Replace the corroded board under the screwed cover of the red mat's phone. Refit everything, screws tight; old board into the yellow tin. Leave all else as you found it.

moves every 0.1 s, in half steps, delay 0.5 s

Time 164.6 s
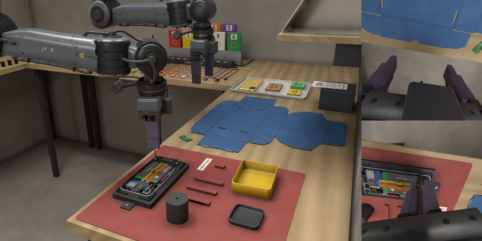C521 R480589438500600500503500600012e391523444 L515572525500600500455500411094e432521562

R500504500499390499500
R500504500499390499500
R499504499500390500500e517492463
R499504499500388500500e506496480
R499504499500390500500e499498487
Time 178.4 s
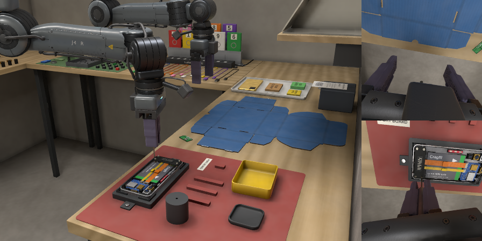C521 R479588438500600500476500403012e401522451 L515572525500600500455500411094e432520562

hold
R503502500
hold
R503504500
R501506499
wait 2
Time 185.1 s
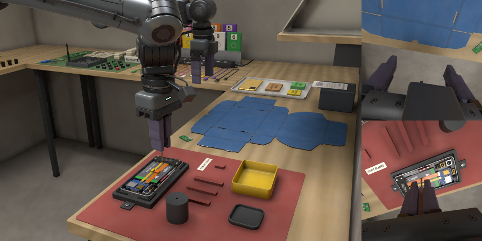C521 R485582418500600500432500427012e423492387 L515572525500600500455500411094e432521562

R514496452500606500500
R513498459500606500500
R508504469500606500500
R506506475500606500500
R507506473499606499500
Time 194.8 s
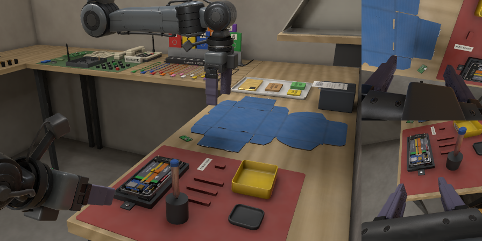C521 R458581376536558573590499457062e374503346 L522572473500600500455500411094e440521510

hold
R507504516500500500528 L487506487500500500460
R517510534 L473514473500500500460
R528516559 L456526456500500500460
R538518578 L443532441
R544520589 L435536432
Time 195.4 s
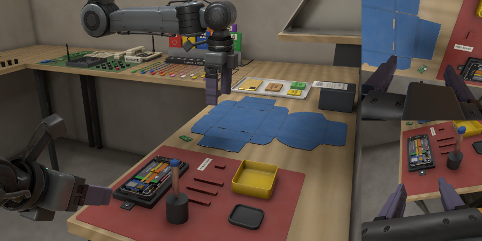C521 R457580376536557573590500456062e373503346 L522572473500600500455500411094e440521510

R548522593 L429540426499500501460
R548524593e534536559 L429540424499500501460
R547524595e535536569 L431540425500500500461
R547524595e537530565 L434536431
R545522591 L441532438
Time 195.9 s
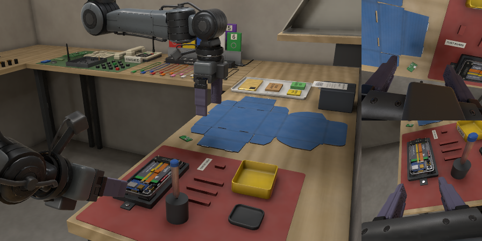C521 R463583388536557574590500456070e375508352 L513577464500600500455500411086e439520515

R538524575500502503500 L455524449
R528526557 L472516466
R514528531500500500500 L486508486
R504528510
R500518500 L499500499
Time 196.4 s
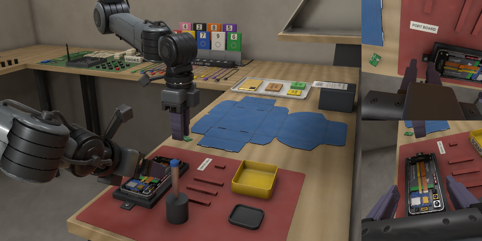C521 R475589412536557574590500456090e385518369 L496588445500600501455501411021e446520519

hold
hold
R499500499
hold
hold
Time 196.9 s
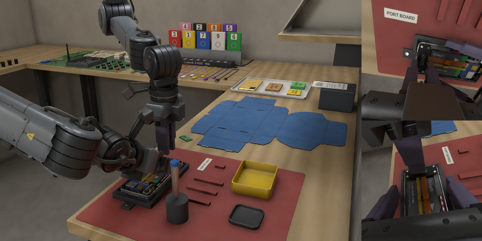C521 R483597427536557574590501456090e393521376 L487593436500600501455501411018e449521516

hold
R500500500500500500460 L501510499
R500500500500500500460 L501522499
R500500500500500500460 L501524499
L501522499
R500506500 L501518499
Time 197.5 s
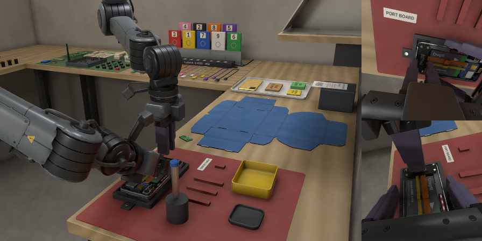C521 R483598427536557574590501456090e393521377 L487593436500600500455500411018e449521516

R500514500500500500460 L500512500
R500518500500500500490 L501506501
R500524500499500501490
R500526500496500501490
hold
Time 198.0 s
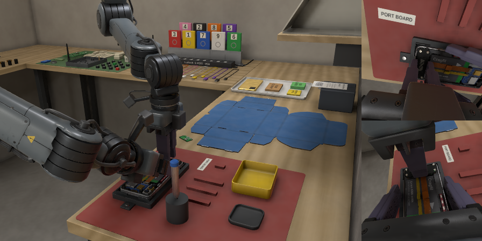C521 R483598427536557574590500455076e393521377 L487598435500600500455500411018e448521514

hold
hold
hold
L500502503500500500482
hold
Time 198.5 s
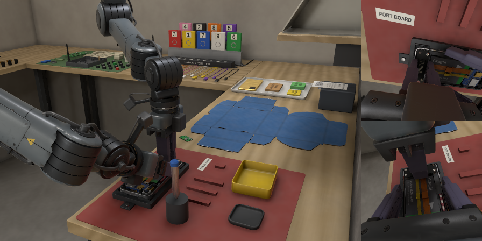C521 R483598427537555575590500456076e394521377 L487599435500600500455500411018e448521514

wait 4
L500500500
L500498500
L500494500
L500490500
L500486500
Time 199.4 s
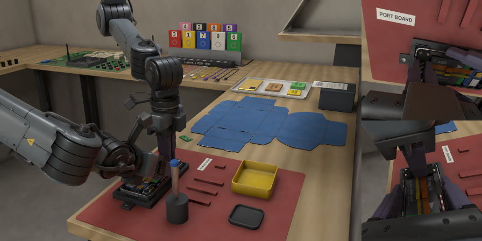C521 R483598427537555575590500456075e394521377 L487599435500600500455500411011e448521514

L501488501
L500492503
hold
hold
hold
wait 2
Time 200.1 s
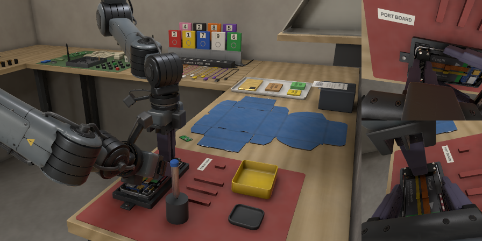C521 R483598427537555575590500456075e394521377 L487597435500600500455500411011e448521514

L503500506
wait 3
R500512500496500504514 L510492499500508500500
R500500500 L523486494500520500500
R500498500 L545488483500542500500
L564496476500564500500
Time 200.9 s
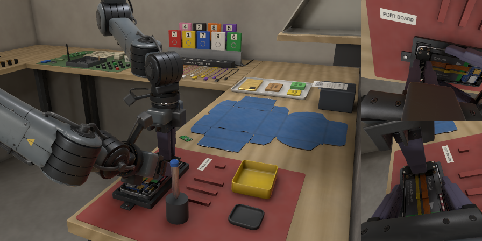C521 R483598427537555575590500456075e394521377 L487596436500600500455500411011e448521515

L572500470500574500500
R500500497 L568502466500578500500
R493500487 L552500453500578500500
R489500475 L535500439500578500500
R483502466 L518500425500578500500
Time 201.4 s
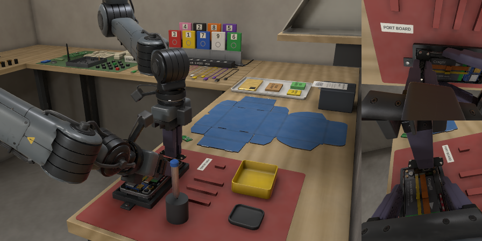C521 R482598427536557574590500456075e394521377 L493594434500600500440500420011e450522512

R480502463 L509500418497578500500
R482500467e486498497 L504504422499576501500
R487500476e490500504 L503510432500570500500
R493502487e494500503 L501526456500542500500
Re499498501 L501540482500514500500
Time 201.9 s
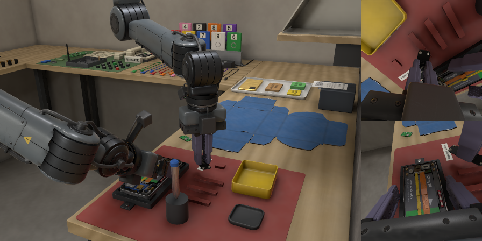C521 R481598425536557574590501456089e393520375 L508594422500600501402500482011e463522498

R499502501500500500500 L500534497
R500500503 L500518500
L499508501
hold
hold
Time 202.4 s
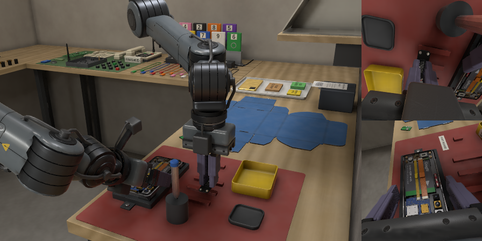C521 R478598417536558573590500456089e390520374 L510597403500600500410500544011e477517482

hold
hold
hold
L499502499
hold
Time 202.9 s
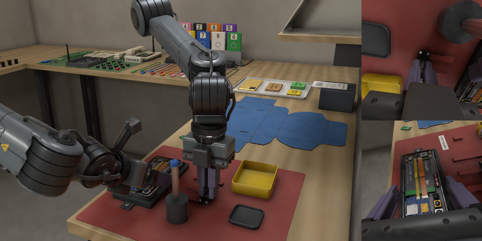C521 R477598417536558573590500456089e390520374 L510602403500600500411500545011e479517480

L500500497
hold
hold
L500500500
R500500500500500500460 L500500500500500500510
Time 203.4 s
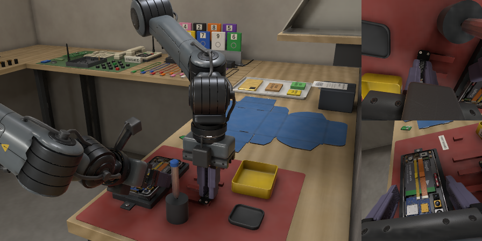C521 R477598417536558573590500456089e390520374 L510602403500600500411500545011e479516480

R500500500500500500460 L500500500500500500507
R500500500500500500460
hold
R500500500500500500460
R500502500500500500490
R500502500500500500490 L500496500
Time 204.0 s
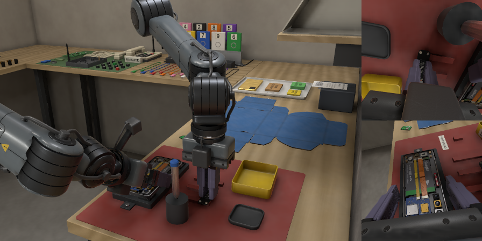C521 R478598417536558573590500456089e390520374 L510602403500600500411500545011e479516480

R500502500500500500490 L499480501
L496464507500496500500
L487466524500472500500
L476476541500446500500
R500508500 L466490554500430500500
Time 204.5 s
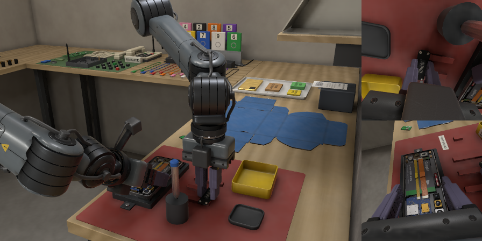C521 R477598417536557573590501456075e390520374 L510602403500600500411500545018e479516480

R500514500 L463498559500422500500
R500522500 L460500559500420500500
R500526500 L458500554500420500500
R500528500 L449498540500420500500
L442496524500420500500
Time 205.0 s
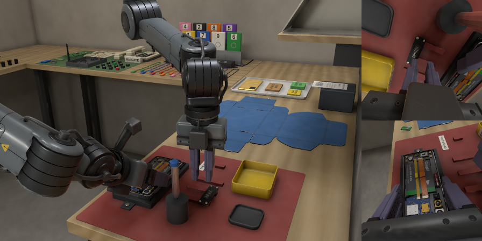C521 R478598417536557574590501456075e390520374 L507595408500600500403500525018e471520487

L439494513501424501500
L441492506501430501500
L455494500500448500500
L472496500500466500500
L486498500500484500500
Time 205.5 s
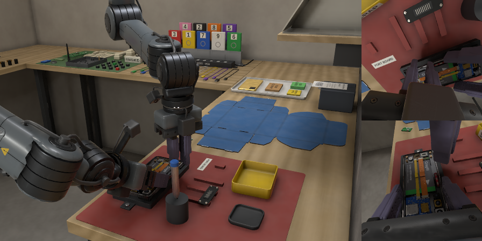C521 R477598417537555575590500456076e391520374 L493594422500600499417500444018e457523503

L496500501500496500500
hold
hold
hold
hold
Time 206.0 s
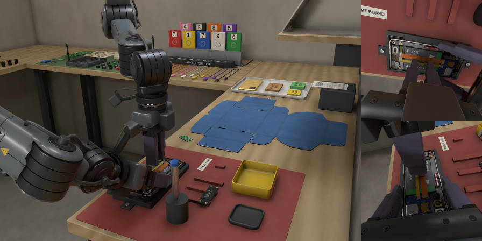C521 R477598417537555575590500456076e391520374 L481593423500600500455500411018e452522508

hold
hold
L501498501
L503498503
L503498503
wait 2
L500512500
L500522500
L500524500
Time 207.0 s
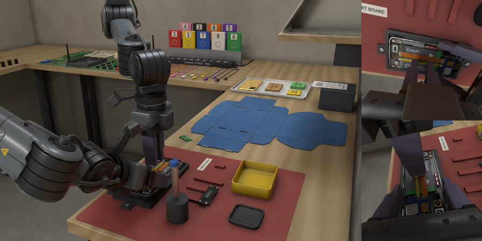C521 R477598417537555575590500456076e391520374 L481593423500600499455499410018e452522508

L500522500
L501516501
L501512501
L501506501
hold
